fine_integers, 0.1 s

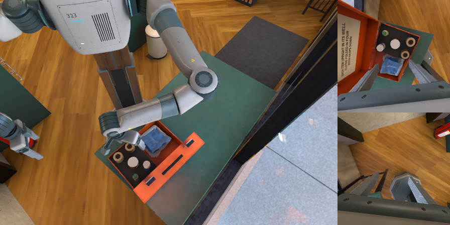R 422 -397 183, 0 0 -100, -97 -26 0, 100. L 522 54 239, -9 12 -99, -51 -86 -6, 100. Base. Camera 881 159 1103, -48 9 -87, 20 98 -1
42204,-39696,18304,24915,-19073,-37,9973,52171,5421,23867,-29413,7977,1734,10005,0,0,0

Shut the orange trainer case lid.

42217,-39727,18293,24905,-19071,-41,9973,56536,9786,28530,-28395,10187,1410,10005,-5,-4,3
